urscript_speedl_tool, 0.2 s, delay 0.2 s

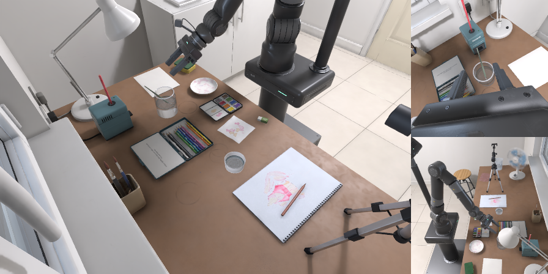R -144 541 844, -75 61 -26, -32 0 95, 60. Camera 754, -2 74 67, 100 3 0

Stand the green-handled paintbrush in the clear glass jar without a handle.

halt
